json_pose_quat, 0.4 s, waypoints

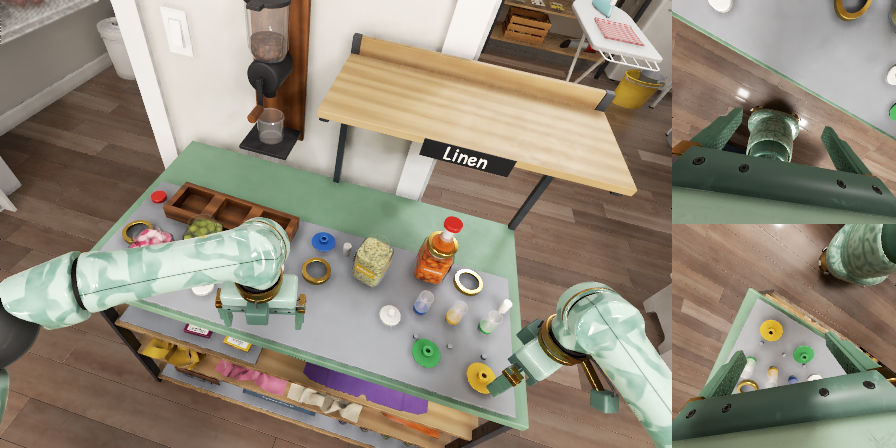R 450 -424 198, 0 0 -100, -50 87 0, 110. L 516 23 201, 1 -1 -100, 1 -100 1, 110. Base. Camera 231 -42 802, 65 -7 -75, 1 -99 11
{"right": {"position": [0.450, -0.424, 0.198], "rotation": [0.001, -0.258, 0.966, 0.000], "gripper": 0.110}, "left": {"position": [0.516, 0.023, 0.201], "rotation": [0.003, 1.000, 0.004, 0.005], "gripper": 0.110}, "base": [0.000, 0.000, 0.000]}

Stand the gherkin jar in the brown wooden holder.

{"left": {"position": [0.517, 0.023, 0.200]}, "base": [0.015, 0.021, -0.014]}
